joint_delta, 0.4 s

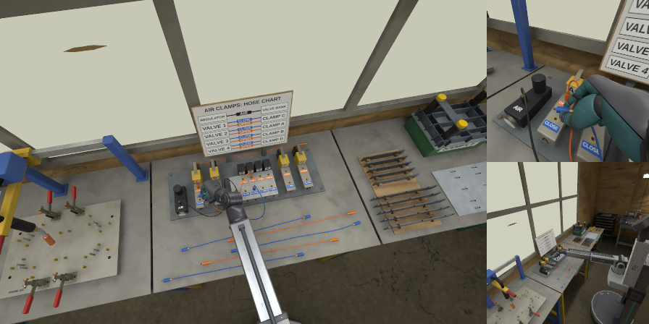R joints -8 88 292 33 -47 -3, 921 238 100, 0 52 -85, 99 12 7, 0, tips 15 39 122, 16 63 122, 7 33 72, -8 29 66, -17 31 58. Torso joints 633. Base. Camera 493 103 1165, 47 -7 -88, -19 -98 -2

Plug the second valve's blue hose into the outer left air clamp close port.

R473523490368503446500t500508497i501494499m500500500r500500498l501500502 B500500500
